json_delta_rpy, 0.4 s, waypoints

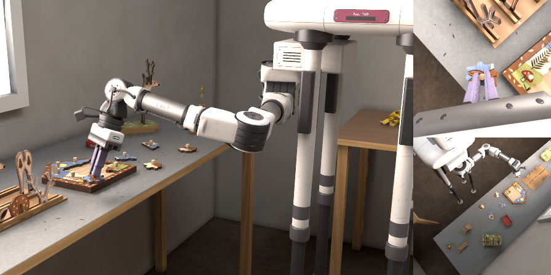R 596 483 932, 18 32 -93, 86 -50 0, 10. Base. Camera -262 1586 1385, 42 -87 -25, -90 -43 1

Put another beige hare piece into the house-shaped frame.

{"arm": {"position": {"x": 17.3, "y": -32.2, "z": 7.4}, "rotation": {"roll": -0.3, "pitch": 0.0, "yaw": -26.7}, "grip": 0.00}, "base": {"forward": 0.0, "left": 0.2, "turn_left": 0.0}}
